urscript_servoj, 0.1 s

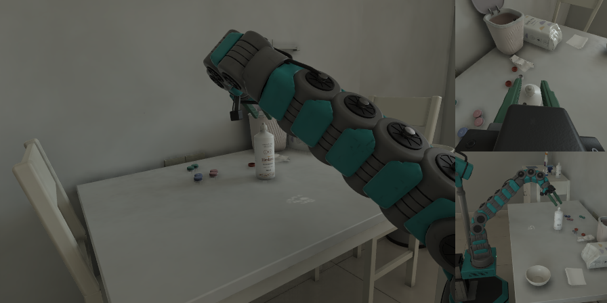R joints 79 -4 -27 -1 49 35 63, 625 -27 949, 42 -71 -57, -88 -47 -6, 34. Torso joints 205. Camera -62 497 1055, 84 -49 -24, -51 -86 -6
servoj([1.3735, -0.0614, -0.4683, -0.0211, 0.8535, 0.6085, 1.0924])
rq_move(148)
set_torso([0.205])

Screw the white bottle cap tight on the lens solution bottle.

servoj([1.3158, -0.0603, -0.4597, -0.0021, 0.8138, 0.5977, 1.0776])
